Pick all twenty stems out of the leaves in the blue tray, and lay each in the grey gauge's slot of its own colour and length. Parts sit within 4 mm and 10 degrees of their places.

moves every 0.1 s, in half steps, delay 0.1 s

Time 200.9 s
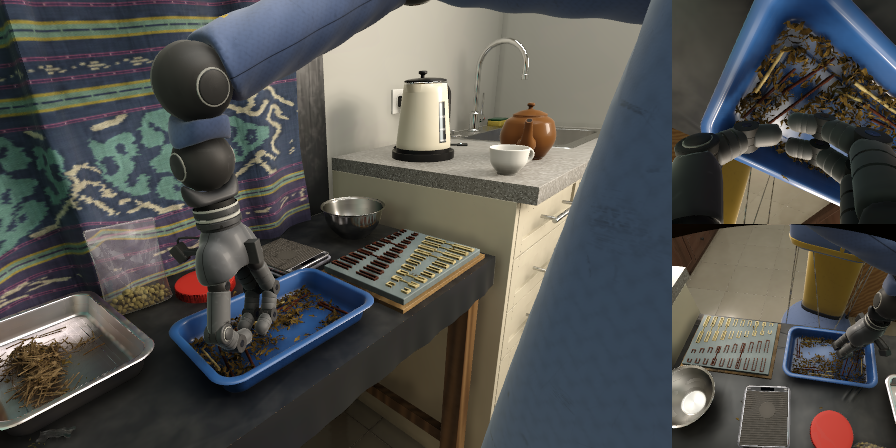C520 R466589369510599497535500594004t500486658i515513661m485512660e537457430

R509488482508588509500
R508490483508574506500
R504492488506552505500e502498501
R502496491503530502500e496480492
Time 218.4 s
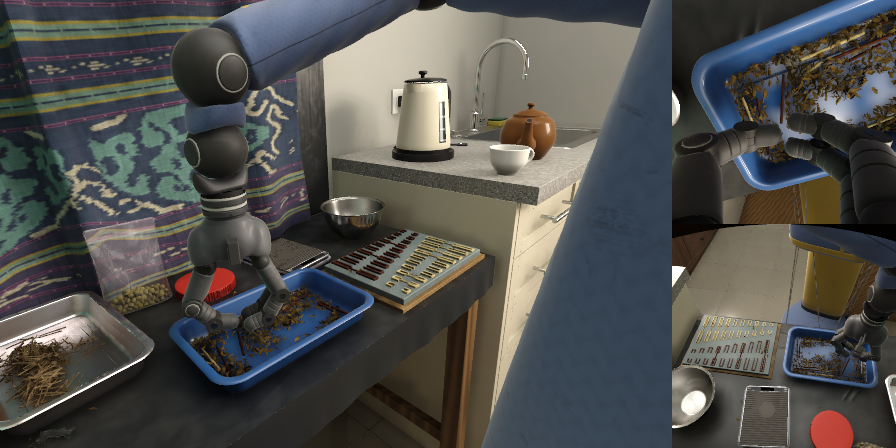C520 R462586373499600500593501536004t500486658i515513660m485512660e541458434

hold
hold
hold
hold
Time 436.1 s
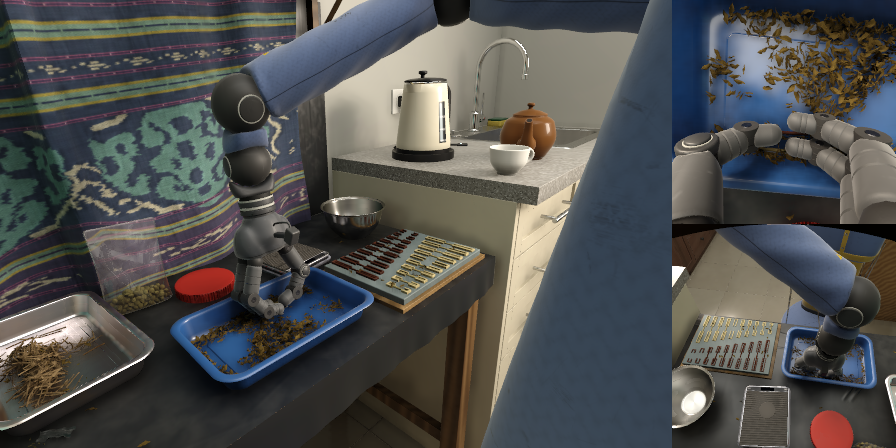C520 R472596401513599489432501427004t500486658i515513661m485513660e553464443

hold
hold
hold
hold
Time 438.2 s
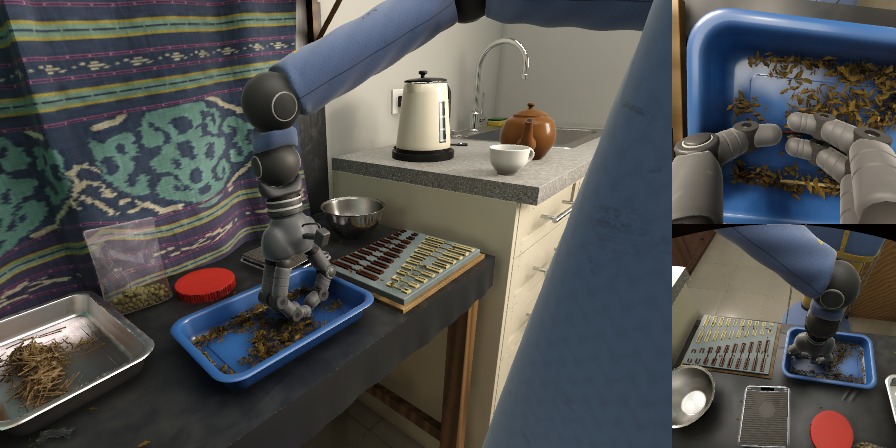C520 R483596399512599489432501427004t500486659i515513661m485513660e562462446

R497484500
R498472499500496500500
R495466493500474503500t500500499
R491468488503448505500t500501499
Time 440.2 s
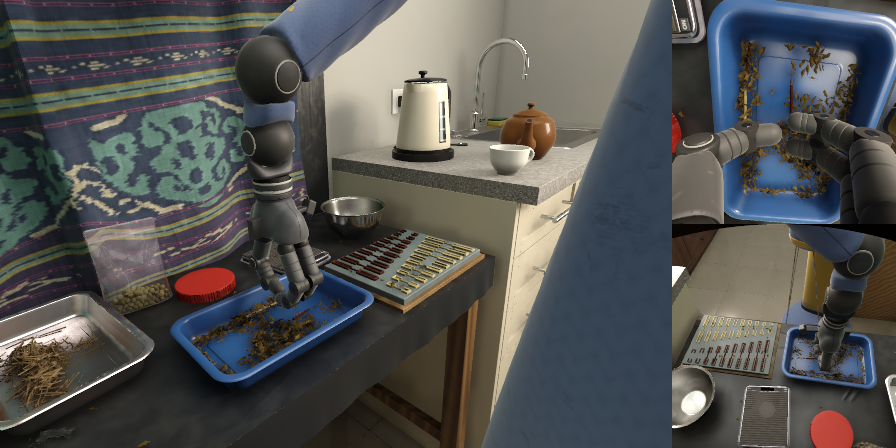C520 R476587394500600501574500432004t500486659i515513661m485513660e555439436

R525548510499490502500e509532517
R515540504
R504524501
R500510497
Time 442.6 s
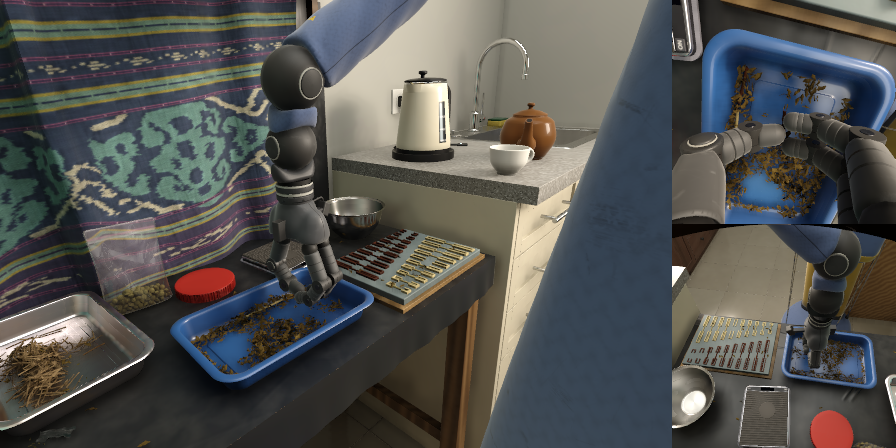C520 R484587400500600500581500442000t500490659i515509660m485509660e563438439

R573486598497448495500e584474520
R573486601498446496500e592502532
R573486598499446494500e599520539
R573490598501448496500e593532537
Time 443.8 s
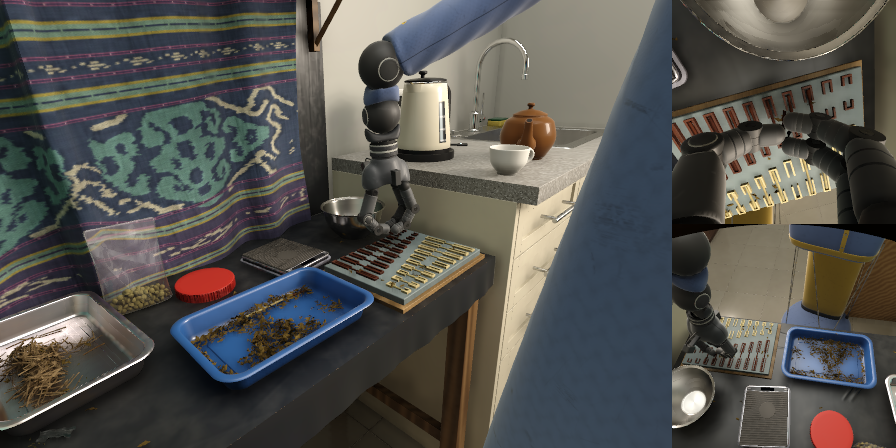C520 R530584462507600504587492549000t500490659i515508661m485509661e619446454

R543506559504466498500e549536508
R530502539504478498500e535530507
R515500517
R502496504501496498500
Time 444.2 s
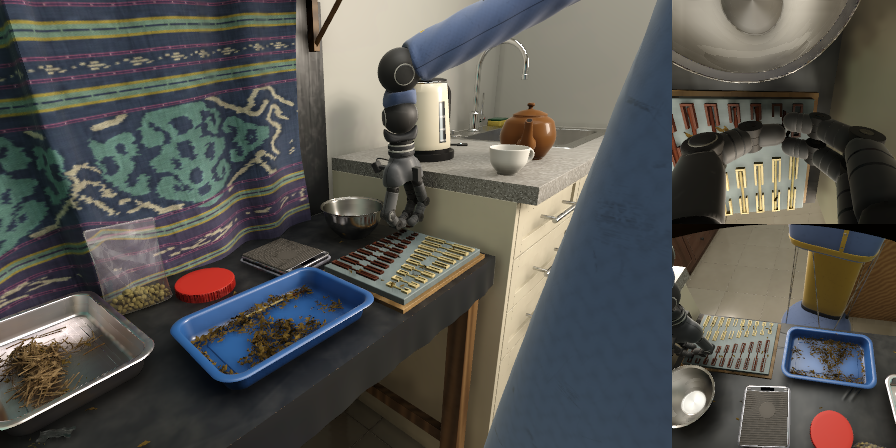C520 R539585475507600507573490568000t500490659i515508661m485509661e630451455

hold
hold
hold
hold
hold
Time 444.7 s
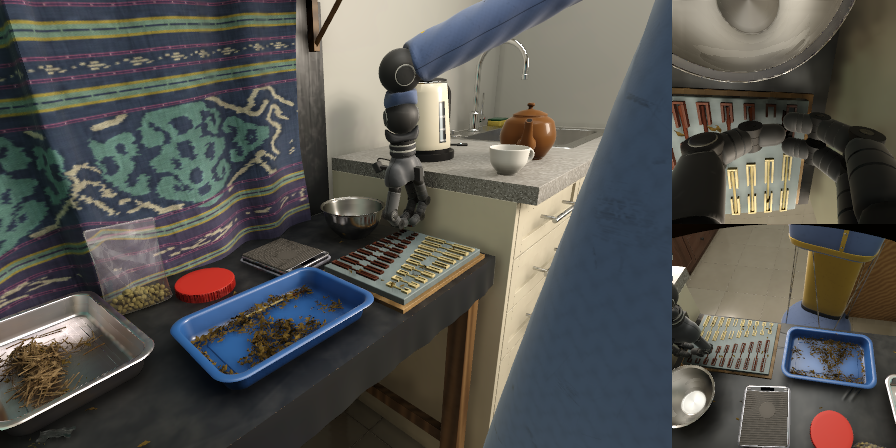C520 R541586476507599508570489570000t500490659i515508661m485509661e630450455

R504500501
R512506504
R513518506
R512524504499502502500
R507518501
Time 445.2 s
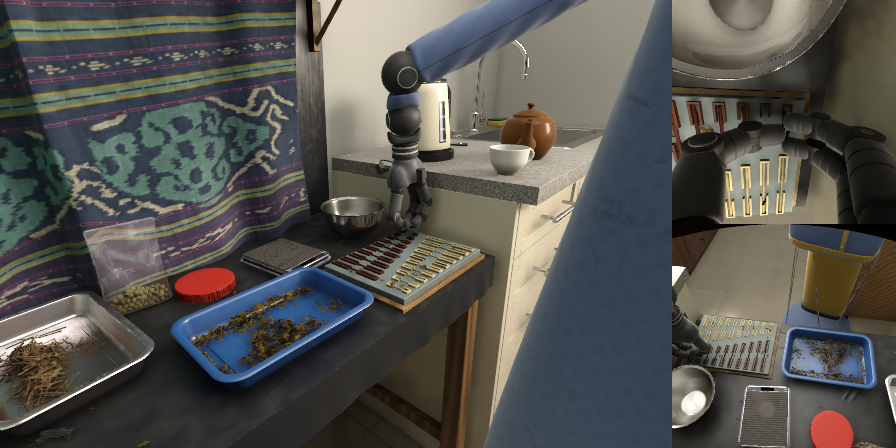C520 R542588477507599508570489570000t500490659i515508661m485509661e631452456

R504510498
R500502497
hold
hold
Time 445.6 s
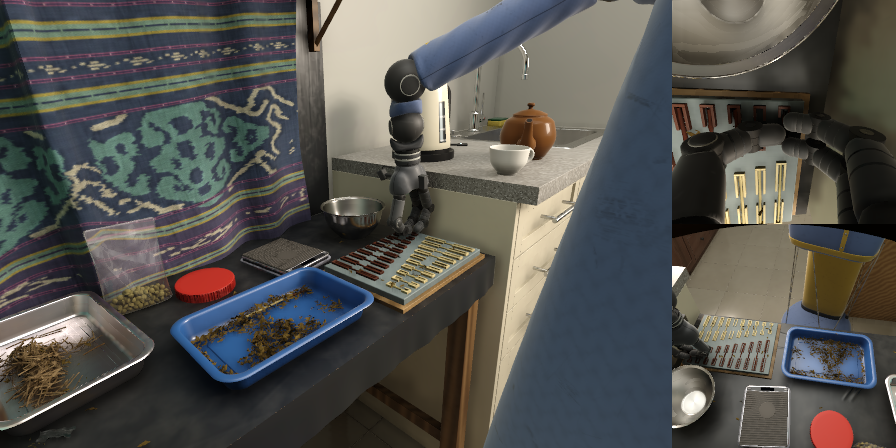C520 R544591478507600507571490570000t500490659i515508661m485509661e632454456

hold
hold
hold
hold
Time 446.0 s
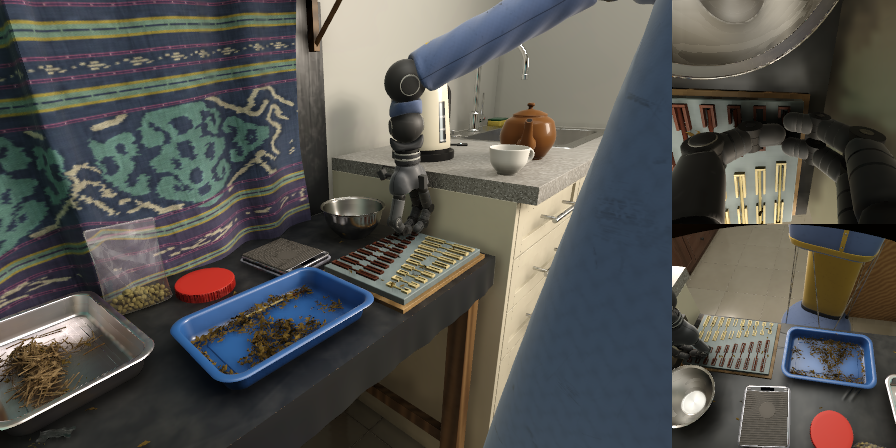C520 R543591478507600507571490570000t500490659i515508661m485509661e632454456

hold
hold
hold
hold
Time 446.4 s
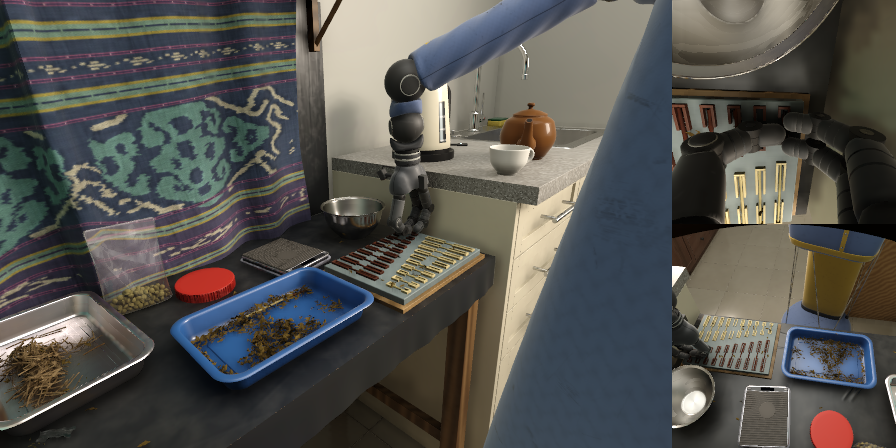C520 R543591478507600507571490570000t500490659i515508661m485509661e632454456

hold
hold
hold
hold
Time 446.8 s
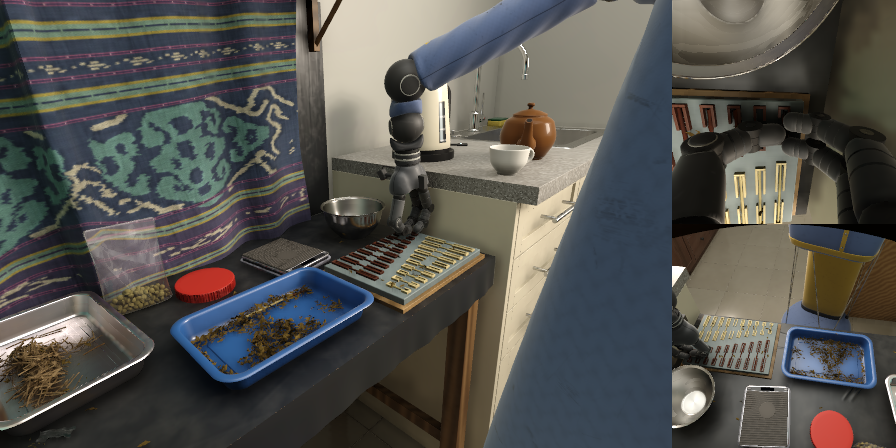C520 R543591478507600507571490570000t500490659i515508661m485509661e632454456

hold
hold
hold
hold
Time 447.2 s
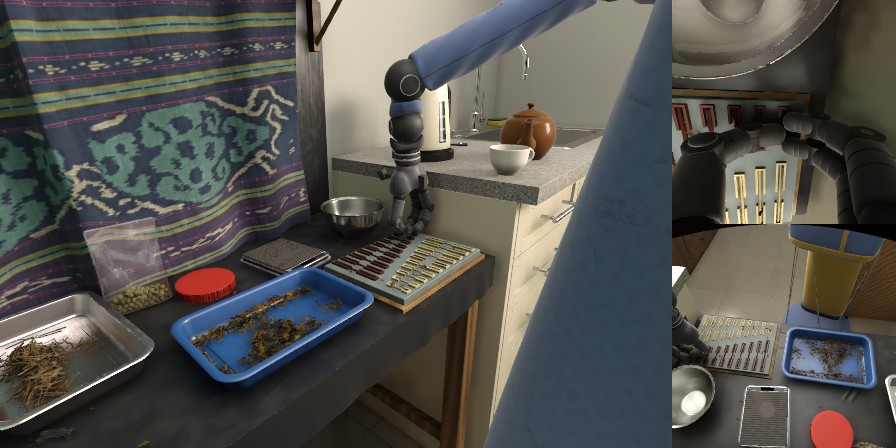C520 R543591478507600507571490570000t500490659i515508661m485509661e632454456

hold
hold
hold
hold
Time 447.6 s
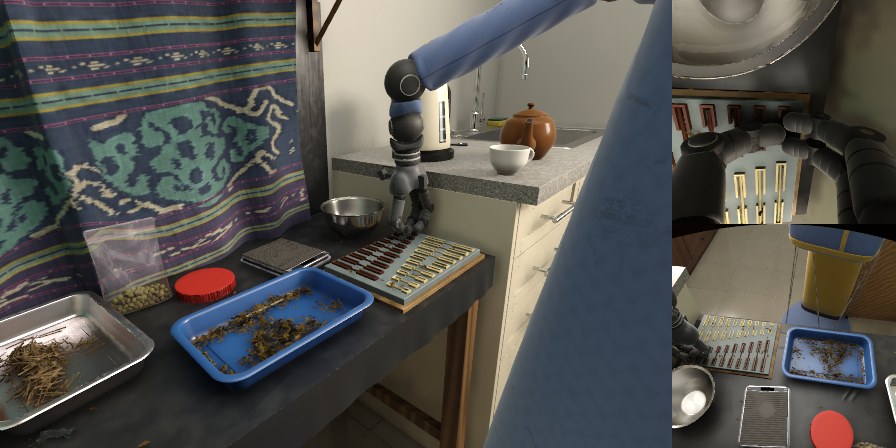C520 R543591478507600507571490570000t500490659i515508661m485509661e632454456

Rt500501499i500499499m500499499
Rt500498499i500502499m500502499
Rt500497499i500504499m500504499
Rt500496500
hold
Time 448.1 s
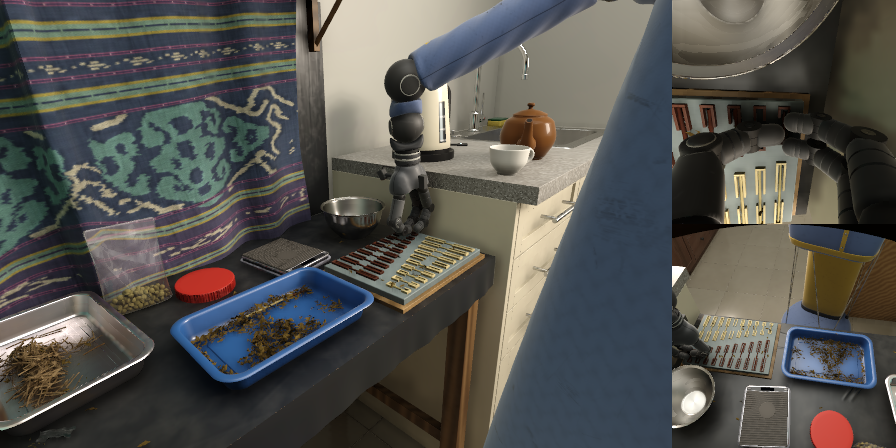C520 R543591478507600507571490570000t500488658i515510660m485510660e632454456

Rt500499500
hold
hold
hold
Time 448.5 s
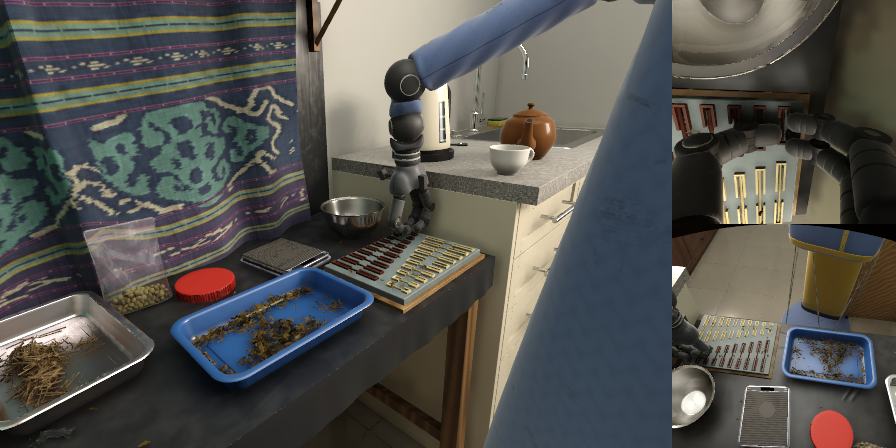C520 R543591478507600507571490570004t500486659i515512660m485512660e632454456

hold
R497480495
R490464487
R465464460502500501500
R440476430500500503500e457488499
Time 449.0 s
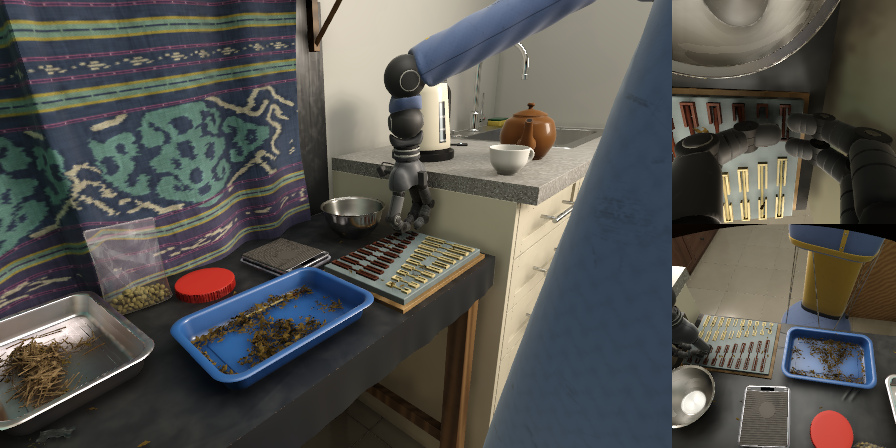C520 R543587477507600507571490570004t500486659i515512660m485512660e632452456

R420482411e436490501
R413484404498500503500e426494500
R413486401
R414488402498500503500
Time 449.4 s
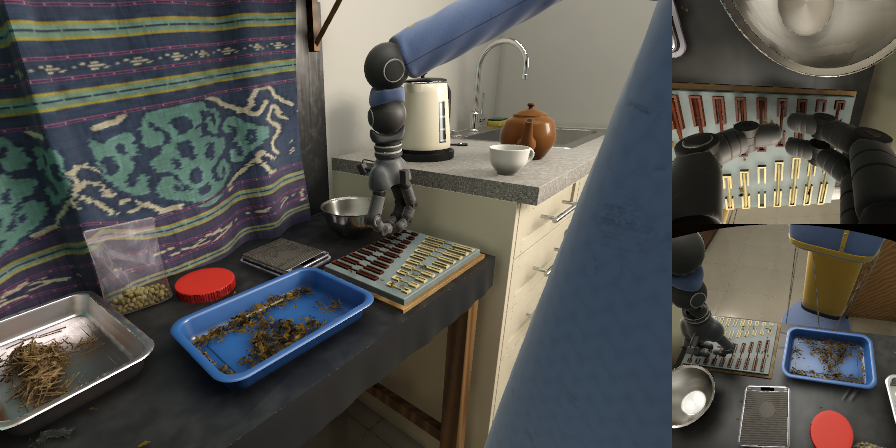C520 R527584460505600507571492570004t500486659i515512660m485512660e620449455

R413490401499500504500
R411492400498500506500e418504494
R413496401e413504490
R413500401498500503500e412508489
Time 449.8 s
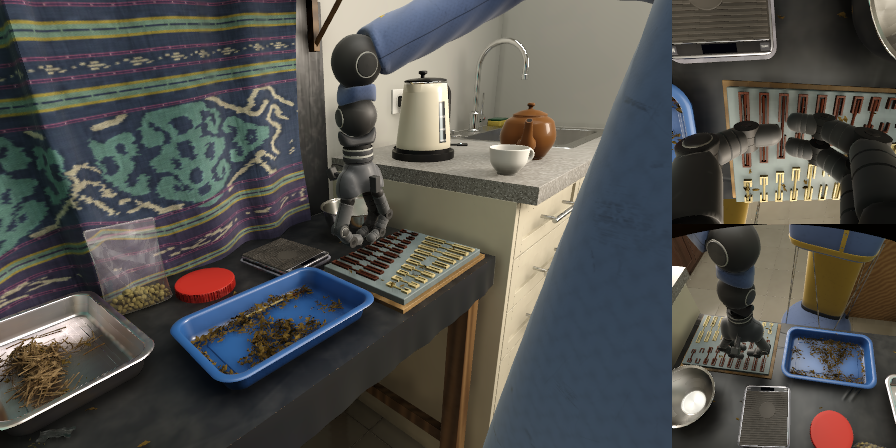C520 R509582440502600506571494570004t500486659i515512660m485512660e602449454

R413504401498500506500e407518486
R413506401e407518483
R413508401498500506500e405520479
R413510404e407518475
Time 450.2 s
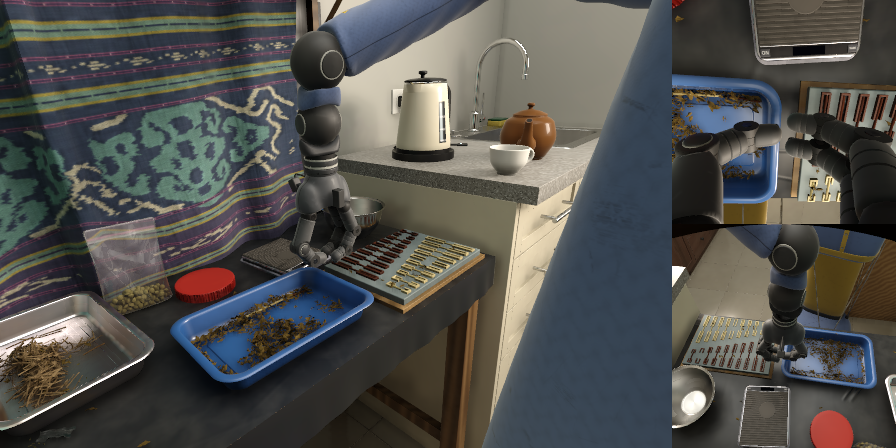C520 R490583419500600505571496570004t500486659i515512660m485512660e581450451

R418510407499498504500
R426510416499498504500
R445504437
R464502459
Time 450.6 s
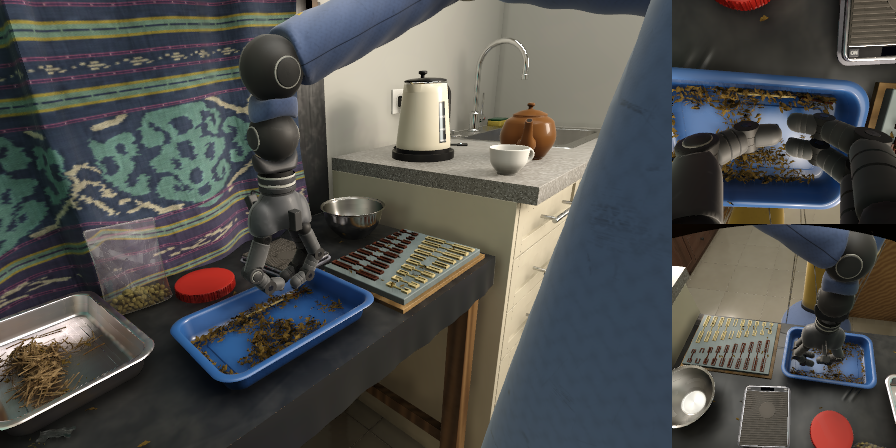C520 R473586400497600505571499570004t500486659i515512660m485512660e561454444

R482502478499500502500
R495500491
hold
hold
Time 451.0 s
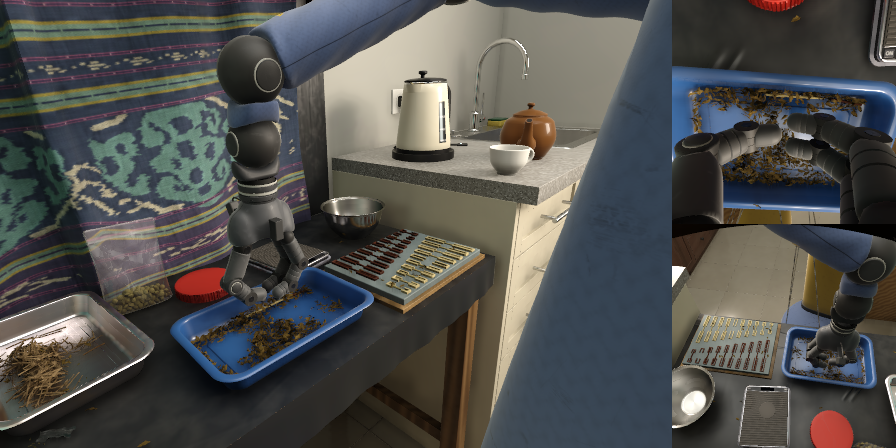C520 R468586395496600504571500570004t500486659i515512660m485512660e555455442

R495508506
R490520513499502502500
R489536514
R491544511
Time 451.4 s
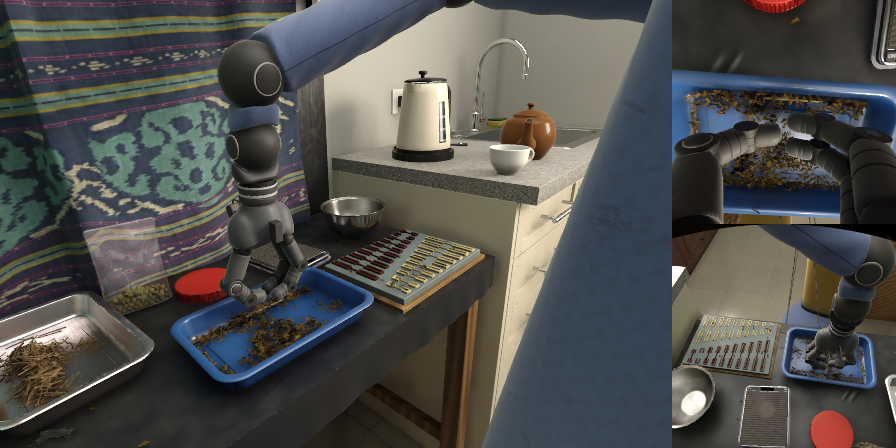C520 R468587395496600504571500570004t500486659i515512660m485512660e555457442

R496536505500500500500
R497522500
R498510499
R500506497
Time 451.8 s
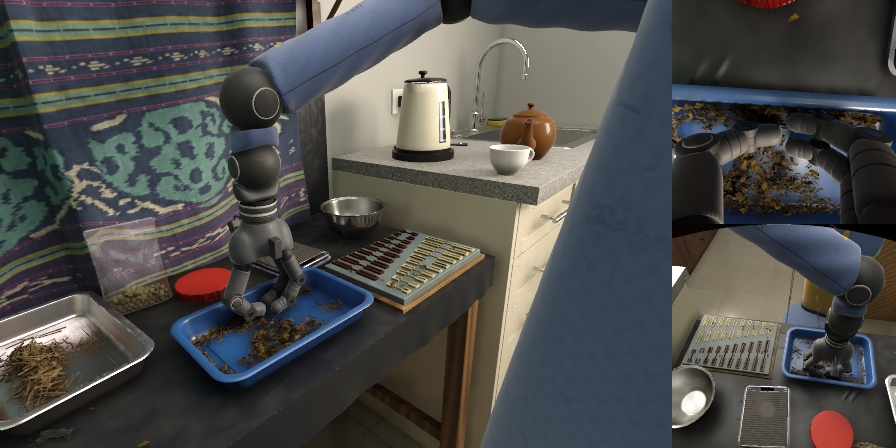C520 R466596398496600503572501570004t500486659i515512660m485512660e554463443

hold
R502502497
R507502495i500501501
R513500493
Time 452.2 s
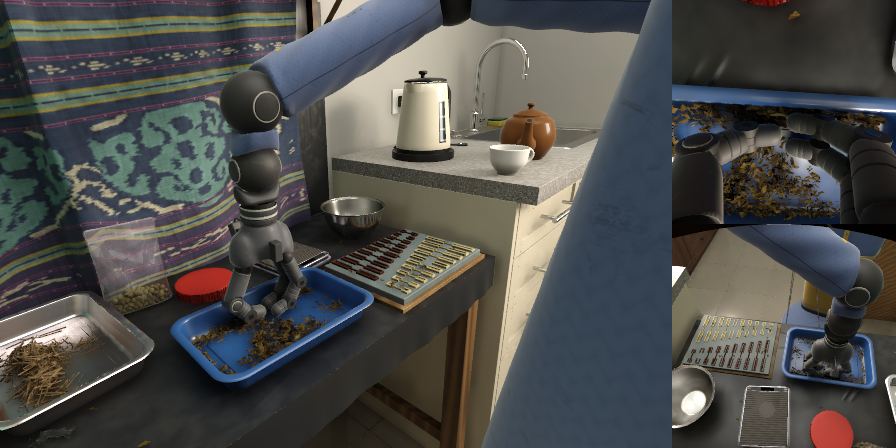C520 R466597398495600503572501570004t500486659i515512659m485512660e554463443

R522500492i500502502
R529500489
R533498488e517498508
R534498486e519492508
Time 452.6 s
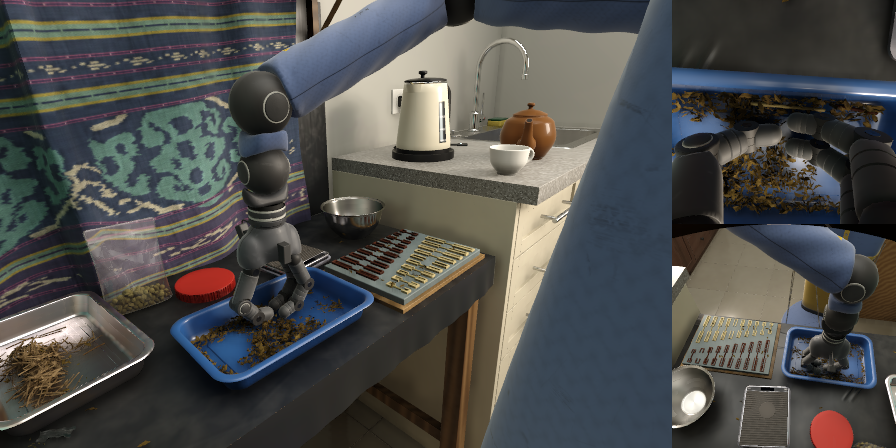C520 R470597396495600503572501570004t500486658i515513660m485512660e557463444

R534498486i500499500e519496508
R534498486
R533496488
R531498489
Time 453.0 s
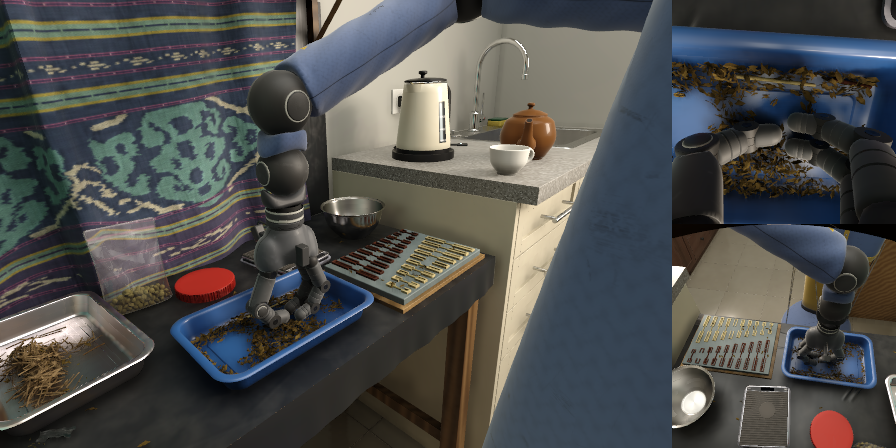C520 R478597394495600503572501570004t500486659i515512660m485512660e560462446

R523498490
R516498492
R502498501
R491498508
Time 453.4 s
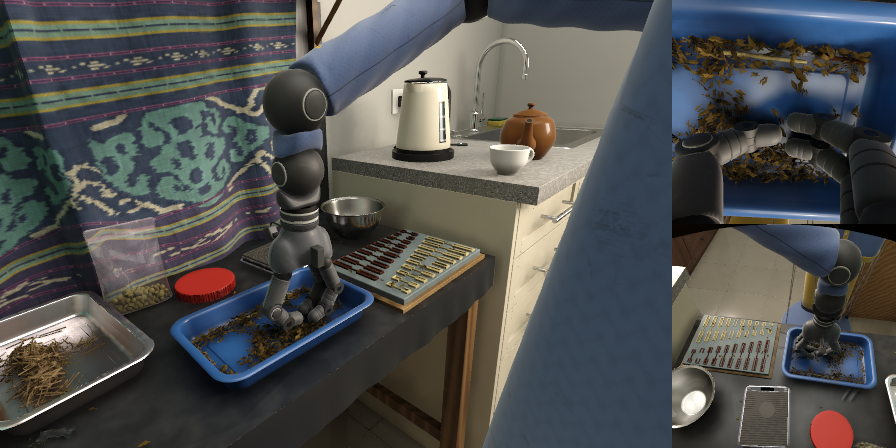C520 R483597392495600503572501570004t500486659i515512660m485512660e563462447

R489498507
R493496505
R497484500
R498470499500504500500
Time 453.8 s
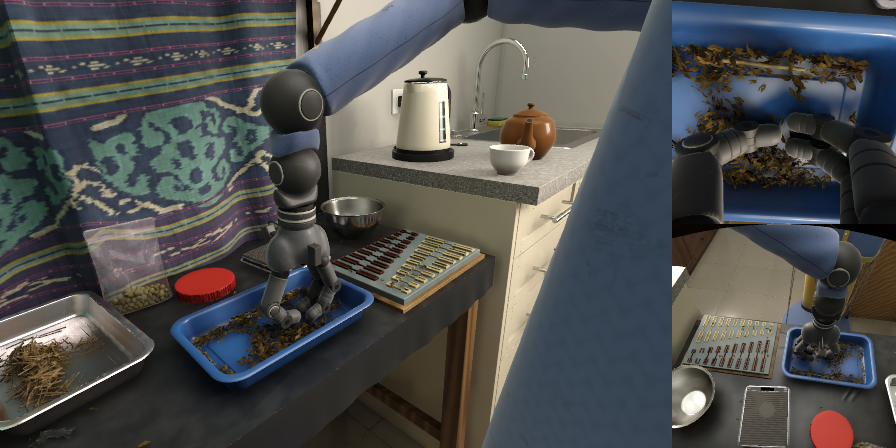C520 R482597394496600503572501570004t500486659i515512660m485512660e563462447

R495464496498526499500
R492468497498550499500
R491478495498572499500
R491486495497584498500e492514501
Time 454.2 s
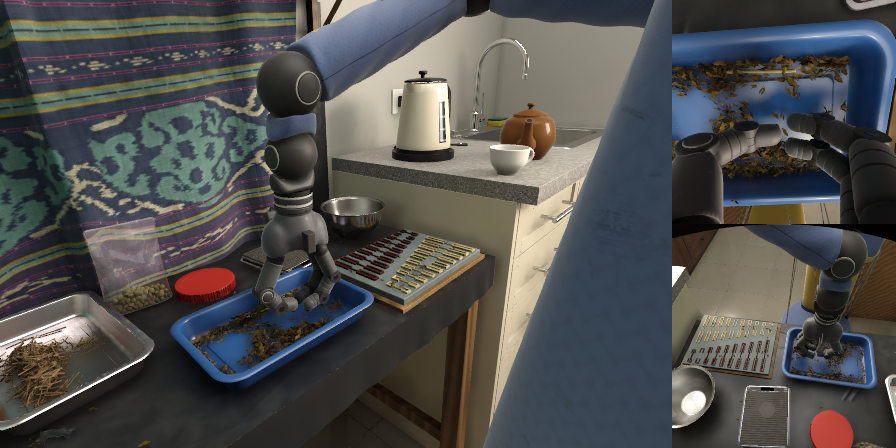C520 R481591394496600503583501555004t500486659i515512660m485512660e564460447

R491490495497588498500e492516501
R488488496497590498500e494510501
R489490494497590500500e492484491
R489488494497588500500e495486493
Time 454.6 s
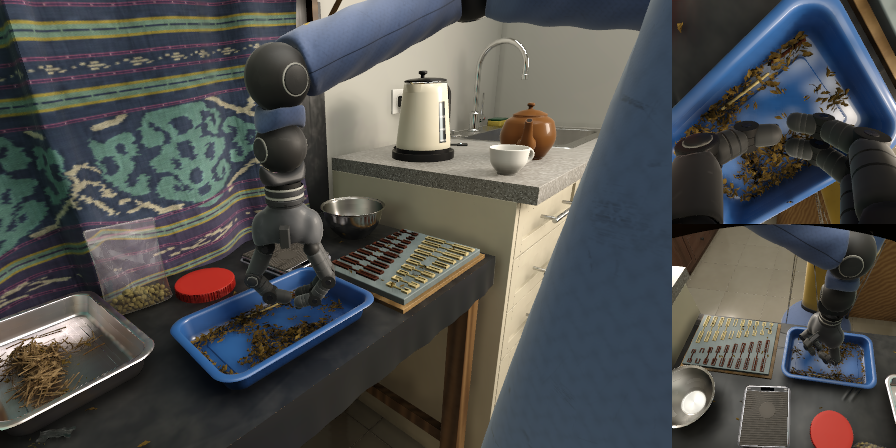C520 R479589393499600502600501504004t500486659i515512660m485512660e563462447

R492488494497580500500e502504501
R494492495497570500500
R494494498499552502500
R496496499500534500500
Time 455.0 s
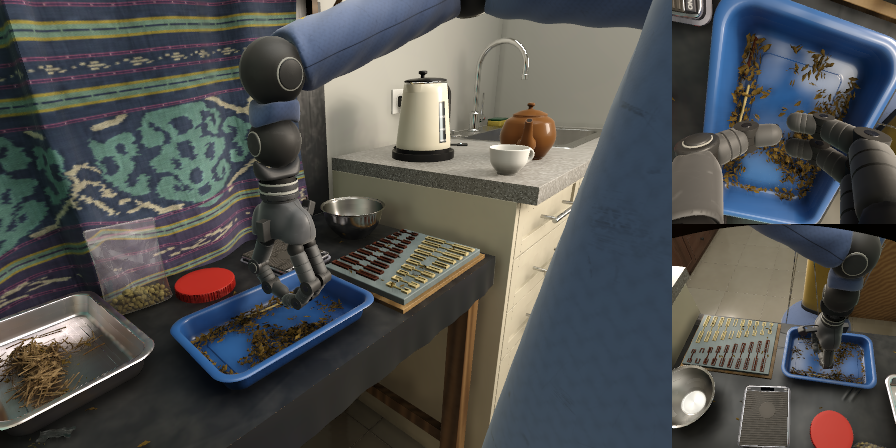C520 R478587393499600500584500445004t500486659i515512660m485512660e562461447

R497496498500518500500
hold
R500498497
hold
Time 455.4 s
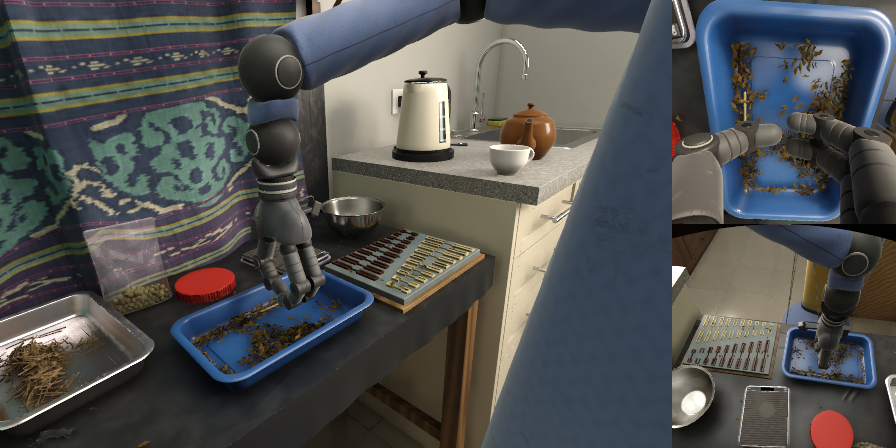C520 R477586393499600499569500428004t500486659i515512660m485512660e563462447

hold
hold
hold
hold
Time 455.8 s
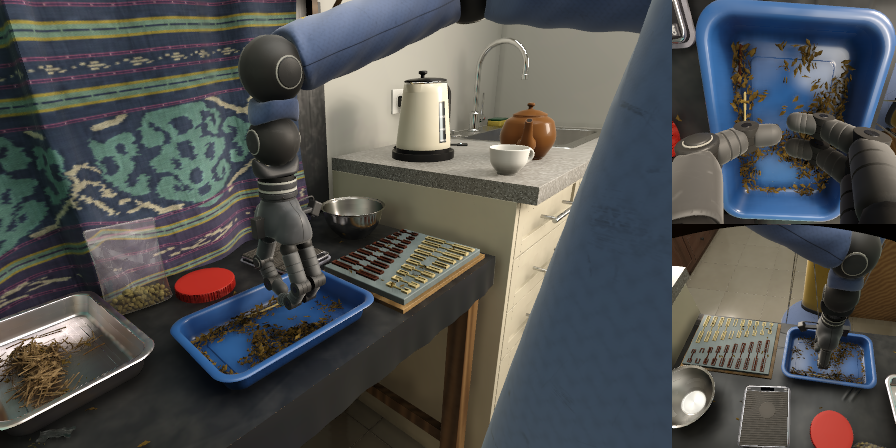C520 R477586393499600499569500428004t500486659i515512660m485512660e563462447

hold
hold
hold
hold
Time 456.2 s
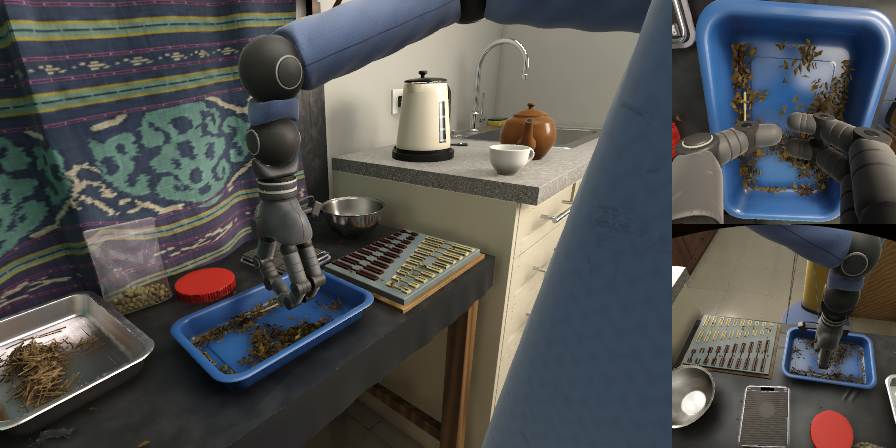C520 R477586393499600499569500428004t500486659i515512660m485512660e563462447

hold
hold
hold
hold
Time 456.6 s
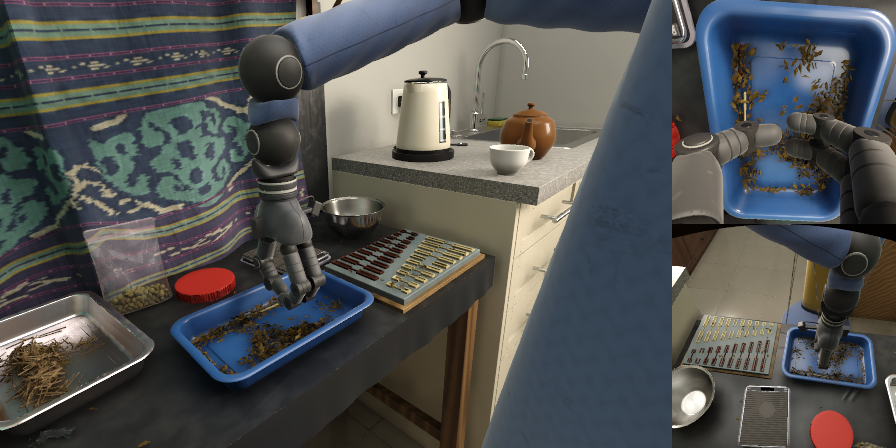C520 R477586393499600499569500428004t500486659i515512660m485512660e563462447

hold
hold
hold
hold
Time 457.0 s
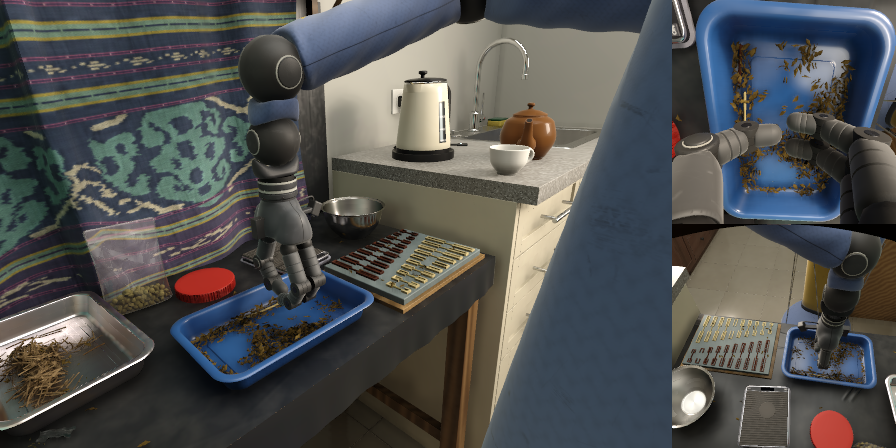C520 R477586393499600499569500428004t500486659i515512660m485512660e563462447

hold
hold
hold
hold
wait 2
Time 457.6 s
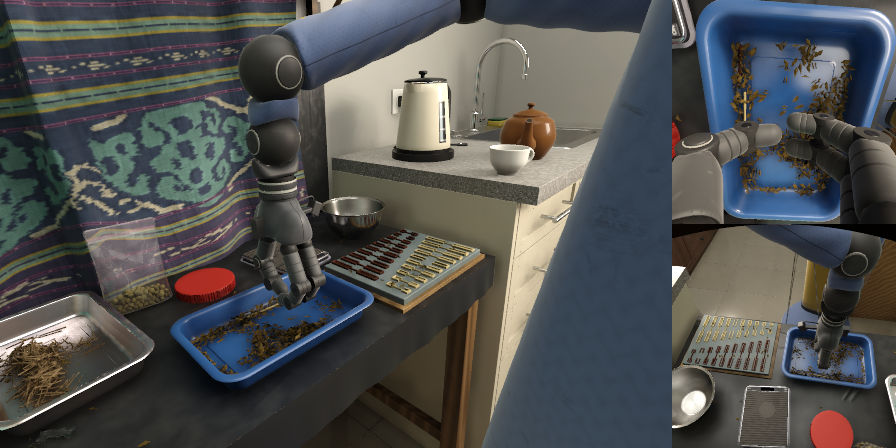C520 R477586393499600499569500428004t500486659i515512660m485512660e563462447

hold
hold
hold
hold
hold
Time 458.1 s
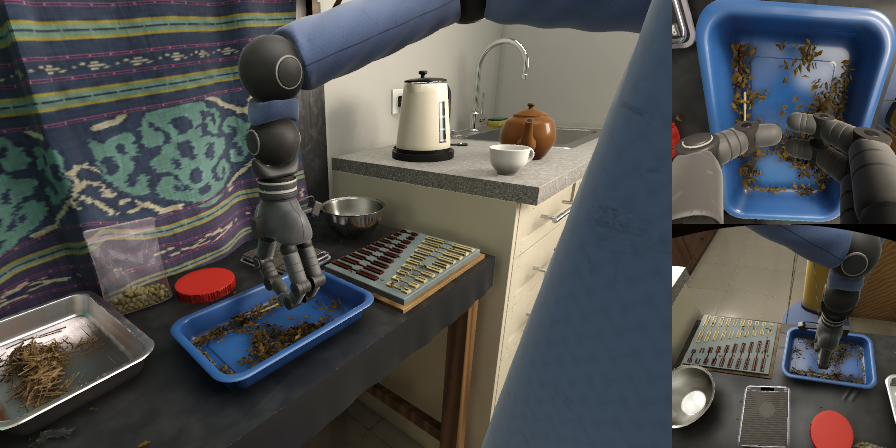C520 R477586393499600499569500428004t500486659i515512660m485512660e563462447

hold
hold
R498496499500488500500
R496492502499472502500
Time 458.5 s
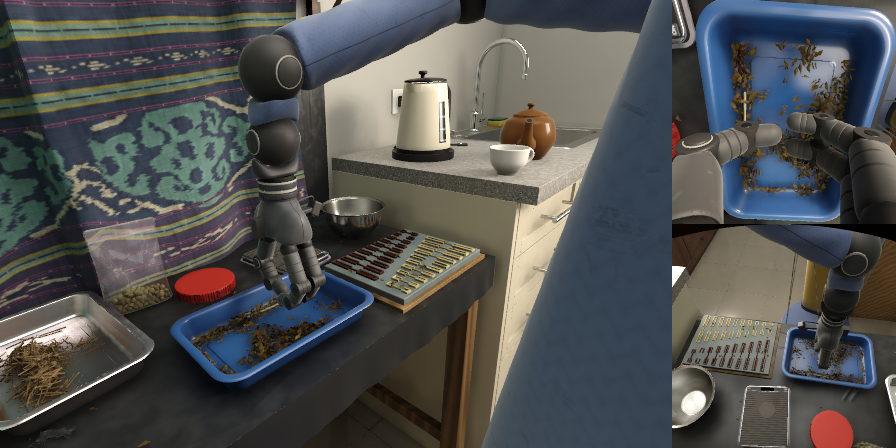C520 R477586393499600499570500429004t500486659i515512660m485512660e563462447

R491492505496450502500
R488494509493430502500
R487494510492420504500e512482501
R487494510489414504500
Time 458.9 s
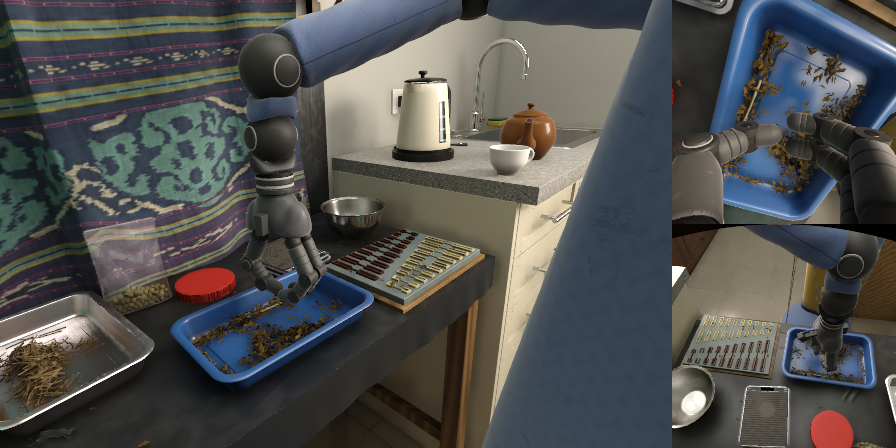C520 R475585394499600495593499462004t500486659i515512660m485512660e564461447

R485496509489410501500
R485500509490408500500
R483500509491412498500e465474477
R484500508491418498500e455472470
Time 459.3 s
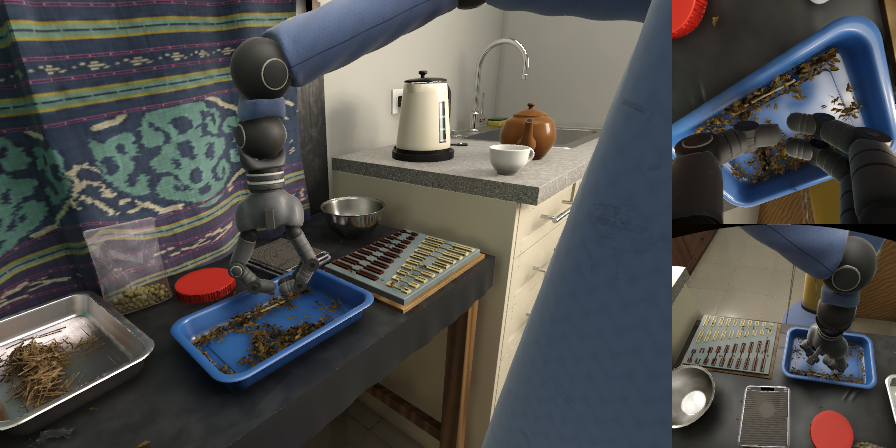C520 R472585397503599488596500526004t500486659i515512660m485512660e562457445

R488500506494434498500
R492500504497454498500
R496498502498474499500
hold
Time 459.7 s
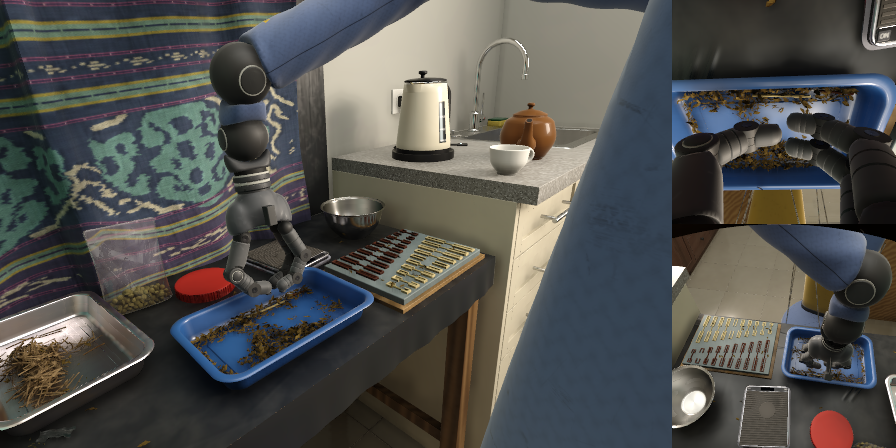C520 R470585398511599487578500562004t500486659i515512660m485512660e554451440

hold
R497508500
R495520503
R495534503
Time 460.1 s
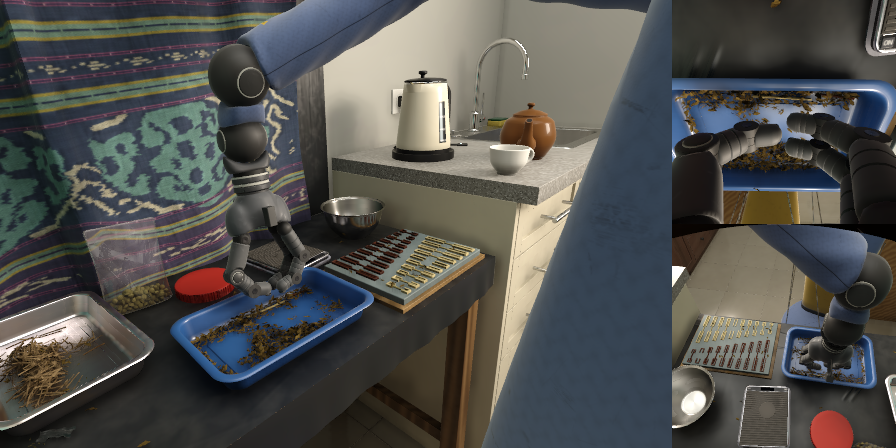C520 R470587399511599487575500566004t500486659i515512660m485512660e553451439

R498542503
R499534502
R498522499
R500510497
